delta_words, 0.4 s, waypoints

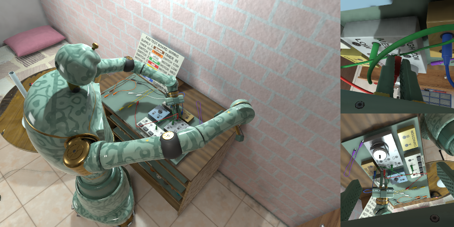R 248 770 557, -27 92 28, -73 0 -68, 110. L 121 1056 855, 23 70 -67, 94 1 34, 10. Base. Camera 1948, 6 77 63, 100 -7 0

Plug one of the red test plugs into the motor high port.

L left 1 down 11 close 10 B500500500
